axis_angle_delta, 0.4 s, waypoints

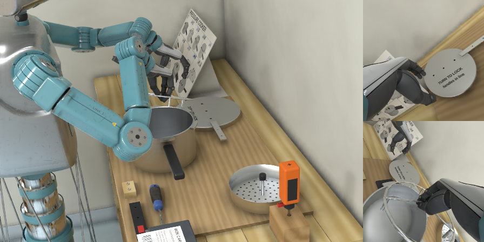R 432 -103 229, 0 -1 -100, 95 33 0, 0, tips 16 47 122, 24 51 125, 5 47 123. L 562 182 166, 0 0 -100, -100 3 0, 59, tips 15 -10 125, 21 -84 126, 4 -85 125. Base. Camera 15 -1675 994, 26 85 -46, 94 -32 -7

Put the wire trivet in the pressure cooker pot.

right position: -1.3 0.9 -1.8; rotation: 0.00 0.06 1.00 4.2; thumb: 0.1 0.8 -0.3; index: -0.2 -0.7 -0.3; middle: 0.1 -0.3 -0.2
left position: 0.0 0.0 0.0; gripper: 6.0; thumb: 0.0 0.0 0.0; index: 0.0 0.0 0.0; middle: 0.0 0.0 0.0
base: 0.0 0.0 0.0
